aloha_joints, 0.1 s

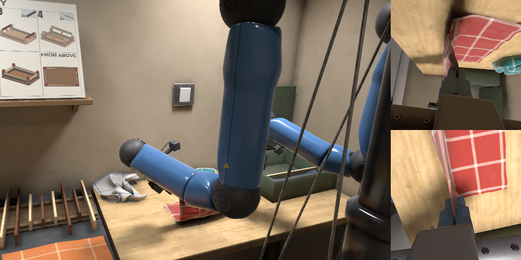R joints -26 -4 113 6 -101 -63, 387 -42 102, 8 14 -99, 100 -1 8, 6. L joints 23 -7 104 48 -106 77, 391 174 107, 9 -74 -67, 99 4 10, 2. Torso joints 755. Base. Camera -424 577 549, 85 -45 -26, -45 -89 5
[0.397, -0.114, 1.808, 0.838, -1.855, 1.347, 0.02, -0.453, -0.074, 1.973, 0.097, -1.765, -1.092, 0.07, 0.755, 0.000, 0.000, 0.000]

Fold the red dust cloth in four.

[0.363, -0.029, 1.715, 0.835, -1.868, 1.385, 0.00, -0.412, 0.014, 1.876, 0.126, -1.817, -1.118, 0.00, 0.755, 0.000, 0.000, 0.000]
